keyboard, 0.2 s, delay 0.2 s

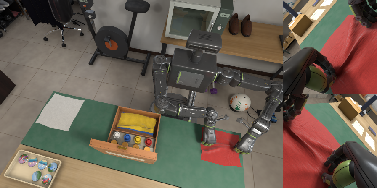R 443 1089 329, 0 100 -3, 7 -3 -100, 11, tips 15 25 124, 21 55 126, 4 46 125, -12 47 122, -28 49 109. L 615 1089 288, -2 100 -2, 56 3 83, 0, tips 17 -37 121, 20 -50 123, 7 -45 125, -13 -47 121, -28 -50 109. Base. Camera 1864, 1 84 54, 100 -1 0

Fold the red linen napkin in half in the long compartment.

R> d1 r1 w1 z13 thumb -1 2 0 index 0 22 1 middle 0 23 0 ring 0 24 0 little -1 22 1 L> thumb -1 -1 0
